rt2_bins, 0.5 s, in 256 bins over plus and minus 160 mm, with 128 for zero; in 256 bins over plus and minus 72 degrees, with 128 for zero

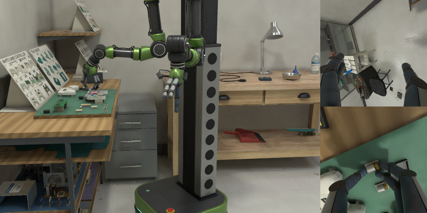R 390 -394 36, 0 0 -100, -73 68 0, 21, tips 0 -22 145, 12 21 147, -12 10 147. L 346 470 131, 43 40 -81, -60 -54 -59, 126, tips 0 75 145, 12 -74 147, -12 -74 147. Base. Camera 1059 1621 474, -48 -84 -26, -87 50 -1

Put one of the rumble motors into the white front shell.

0 128 128 128 128 128 128 226 128 130 127 128 125 127 128 127 127 128 128 128 128 128 128 0 128 128 128 128 128 128 128 128 128 128 128 128
